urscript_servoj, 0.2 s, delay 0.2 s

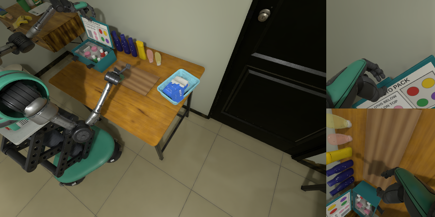R joints 11 19 22 120 61 -88 115, 512 -255 855, 54 84 -7, 20 -21 -96, 43, tips 18 50 120, 21 107 124, 4 110 125, -10 40 66, -22 39 59. L joints 83 17 -47 73 27 -69 33, 754 79 994, 34 -3 -94, -94 9 -34, 19, tips 15 -30 124, 24 -64 125, 7 -64 125, -10 -40 67, -21 -39 60. Torso joints 172. Base. Camera 47 -903 1528, 43 30 -86, 47 -88 -7
servoj([0.1841, 0.3247, 0.3865, 2.0898, 1.0638, -1.5404, 2.0120]) # right
rq_move(140) # right
set_thumb([0.018, 0.050, 0.120]) # right
set_index([0.021, 0.107, 0.124]) # right
set_middle([0.004, 0.110, 0.125]) # right
set_ring([-0.010, 0.040, 0.066]) # right
set_little([-0.022, 0.039, 0.059]) # right
servoj([1.4538, 0.2934, -0.8181, 1.2682, 0.4633, -1.2069, 0.5784]) # left
rq_move(205) # left
set_thumb([0.015, -0.030, 0.124]) # left
set_index([0.024, -0.064, 0.125]) # left
set_middle([0.007, -0.064, 0.125]) # left
set_ring([-0.010, -0.040, 0.067]) # left
set_little([-0.021, -0.039, 0.060]) # left
set_torso([0.172])
set_base([0.000, 0.000, 0.0000])

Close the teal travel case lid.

set_index([0.021, 0.109, 0.124]) # right
set_little([-0.021, 0.039, 0.059]) # right
servoj([1.4288, 0.3011, -0.8221, 1.2875, 0.4504, -1.1987, 0.5905]) # left
set_ring([-0.010, -0.040, 0.066]) # left
set_base([0.000, 0.000, 0.0001])
